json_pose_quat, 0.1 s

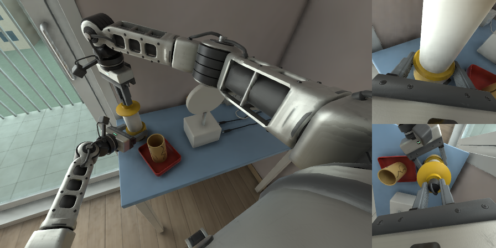R 569 -71 189, 0 0 -100, 94 34 0, 24. L 569 -72 35, 47 -80 -37, -86 -51 0, 79. Base. Head -30 47. Camera 108 -40 516, 58 -34 -74, -50 -86 0
{"right": {"position": [0.569, -0.071, 0.189], "rotation": [0.001, -0.573, -0.820, 0.001], "gripper": 0.024}, "left": {"position": [0.569, -0.072, 0.035], "rotation": [0.278, 0.719, -0.412, 0.486], "gripper": 0.079}, "base": [0.000, 0.000, 0.000], "head": [-0.529, 0.827]}

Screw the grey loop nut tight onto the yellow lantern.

{"right": {"position": [0.569, -0.071, 0.188], "rotation": [0.001, -0.748, -0.664, 0.001], "gripper": 0.000}, "left": {"rotation": [0.276, 0.720, -0.411, 0.486], "gripper": 0.069}}
